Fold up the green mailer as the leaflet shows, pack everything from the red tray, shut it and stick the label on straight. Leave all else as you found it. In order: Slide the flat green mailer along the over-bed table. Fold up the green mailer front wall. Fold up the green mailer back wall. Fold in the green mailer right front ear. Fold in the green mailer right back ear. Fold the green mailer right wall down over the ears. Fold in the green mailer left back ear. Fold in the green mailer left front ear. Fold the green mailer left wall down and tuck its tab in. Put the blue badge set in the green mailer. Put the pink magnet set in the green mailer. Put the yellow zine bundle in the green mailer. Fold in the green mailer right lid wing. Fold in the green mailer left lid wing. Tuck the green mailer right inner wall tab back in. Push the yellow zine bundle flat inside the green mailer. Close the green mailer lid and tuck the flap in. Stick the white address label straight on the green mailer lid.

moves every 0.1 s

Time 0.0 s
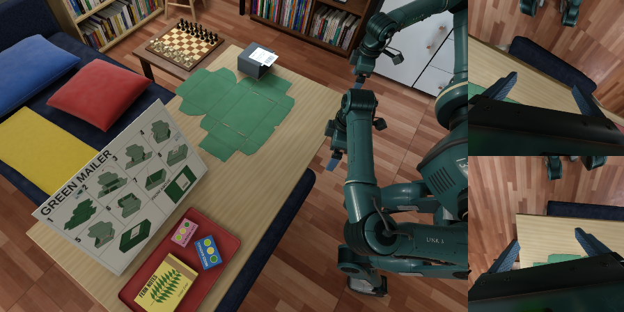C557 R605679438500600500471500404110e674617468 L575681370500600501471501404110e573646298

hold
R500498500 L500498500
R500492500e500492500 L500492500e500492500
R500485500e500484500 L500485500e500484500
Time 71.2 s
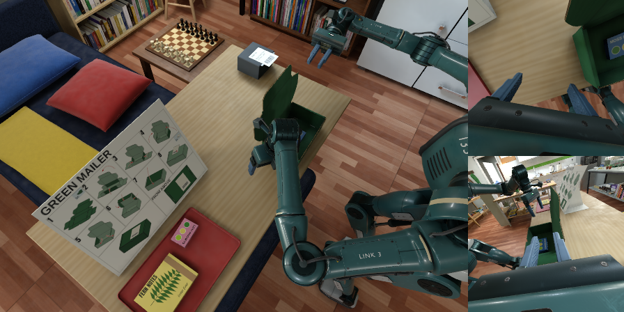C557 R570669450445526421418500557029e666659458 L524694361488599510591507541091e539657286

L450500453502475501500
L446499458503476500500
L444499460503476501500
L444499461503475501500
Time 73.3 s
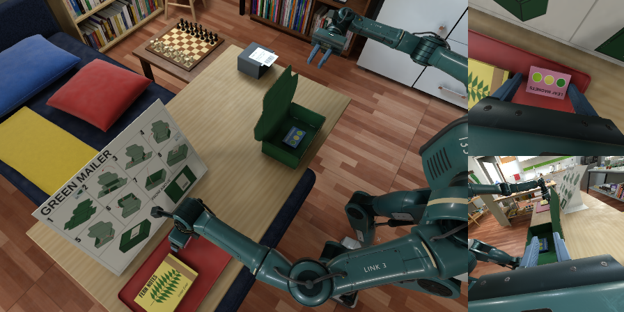C557 R570669450445526421418500557029e666659458 L465716318480598508545502589091e541658277

hold
L500500500500500500476
hold
L500500500
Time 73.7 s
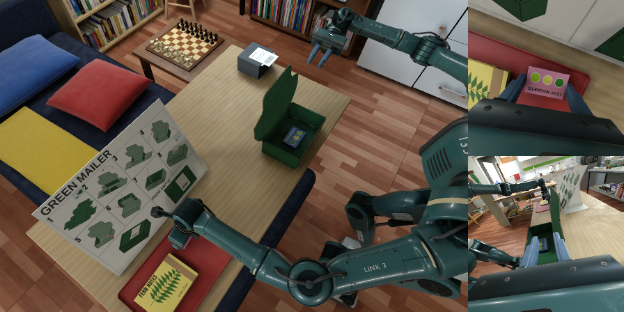C557 R570669450445526421418500557029e666659458 L465716318480598508545502589077e541658277

hold
hold
hold
L500500500500500500492
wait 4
L500471500500510500500
L503444503500521500500
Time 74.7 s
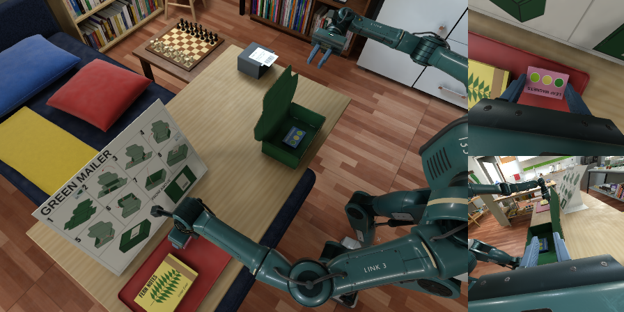C557 R570669450445526421418500557029e666659458 L465712318481598509551502586074e541656276

L517442512500527500500
L534458523500529500500
L547479531500528499500
L554494536500525499500
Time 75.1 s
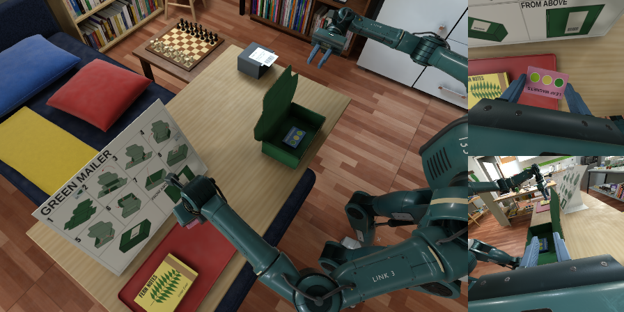C557 R570669450445526421418500557029e666659458 L478693327485598516581503559074e541651269

L557502539500524499500
L558502539500524499500
L558502539500524499500
L557502539501524499500
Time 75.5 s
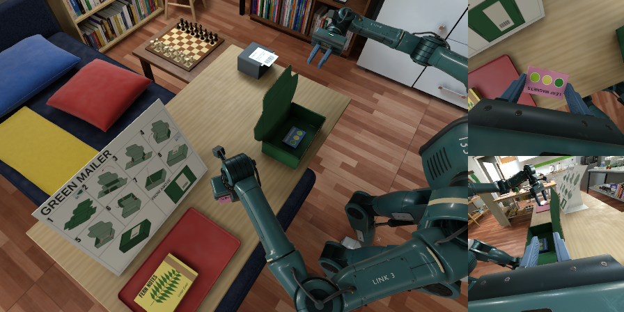C557 R570669450445526421418500557029e666659458 L502693344492598519596503526074e542653269

L556503541501524499500
L554502543500524499500
L551501547500524499500
L546500551500524500500
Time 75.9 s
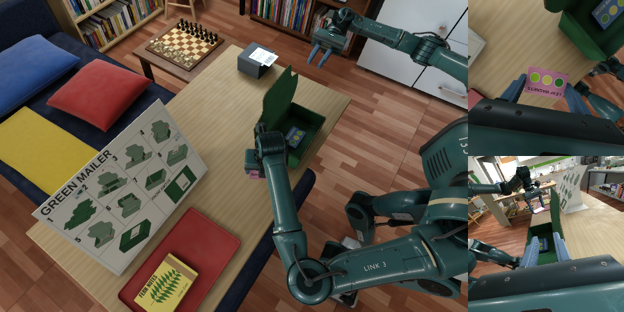C557 R570669450445526421418500557029e666659458 L525694363500598521599502490074e540657280

L542500554500524500500
L540500556501524500500
L538500556501523500500
L538501556500521500500
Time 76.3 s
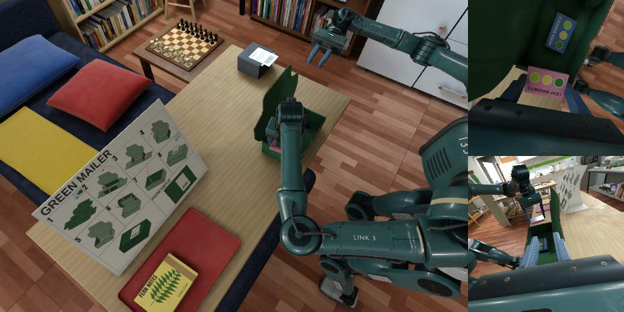C557 R570669450445526421418500557029e666659458 L543694387508598520589502455074e540658303

L537504557500513500500
L533507553
L520505534501500500500
L507502512
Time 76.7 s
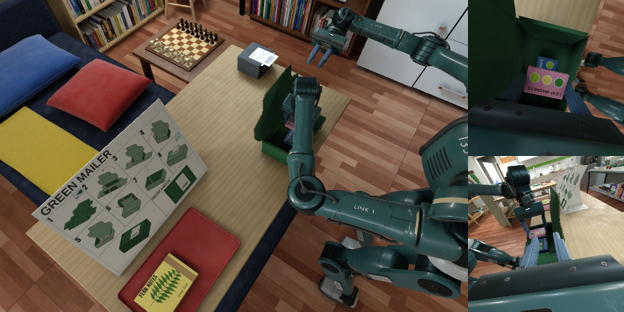C557 R570669451445526421418500557029e666659458 L556696407510598518583501444074e547657325

hold
hold
hold
L499500499500500500500
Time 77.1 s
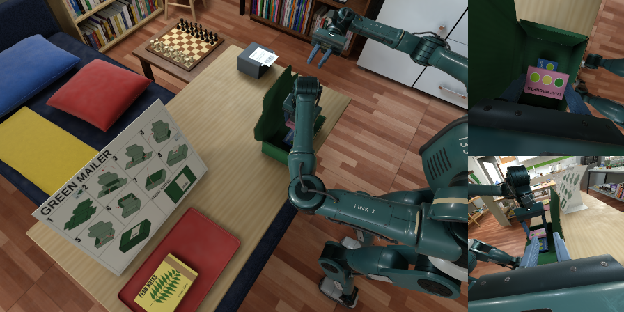C557 R570669450445526421418500557029e666659458 L557697408510598519583502445074e547657325

L499508499
L500521500
L501530500
L501532500
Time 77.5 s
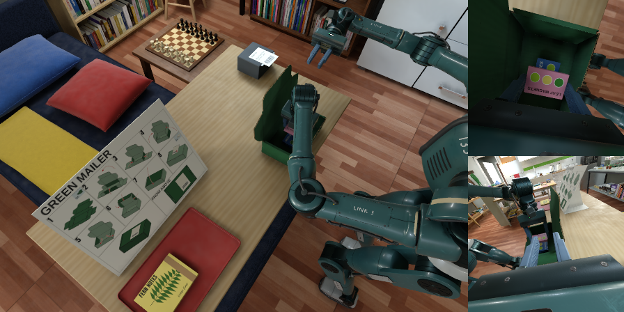C557 R570669450445526421418500557029e666659458 L557706408510598518583502445074e548661324

L500527500
L500517500
L500508500
hold
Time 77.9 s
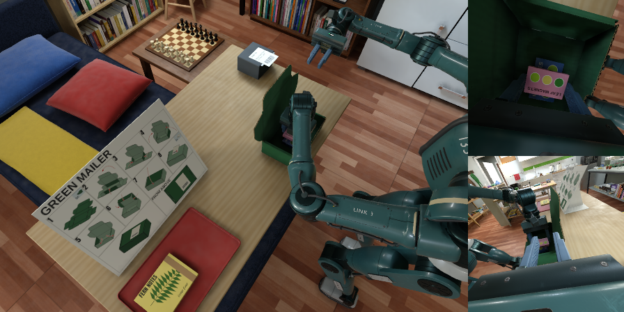C557 R570669450445526421418500557029e666659458 L557713408510598519583502445074e549664323

L500501500500500500512
hold
hold
hold
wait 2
